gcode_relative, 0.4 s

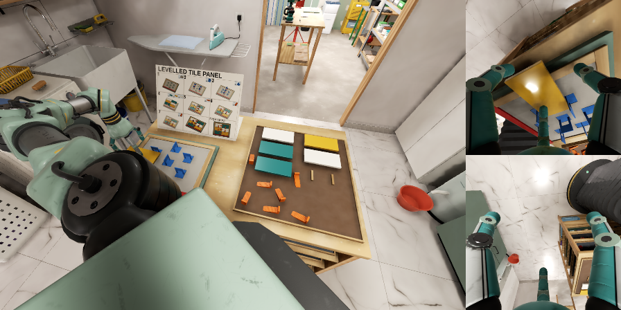R 345 -476 268, 0 0 -100, 0 100 0, 142, tips 0 -82 147, 71 41 147, -71 41 147. L 92 756 49, 6 -9 -99, 81 58 0, 105, tips 0 62 147, 52 -30 147, -52 -29 147. Base. Head 50 50. Camera 73 60 643, 42 49 -77, 76 -65 0

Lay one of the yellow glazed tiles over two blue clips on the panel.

T1 G91 G1 X-0.4 Y-0.1 Z0.1
T2 G91 G1 X19.7 Y-24.6 Z-1.2 A0.0 B0.0 C0.0 S109.0
T2 M100 (index) 5.6 -3.6 -0.6
T2 M100 (middle) -4.7 -3.6 -0.7
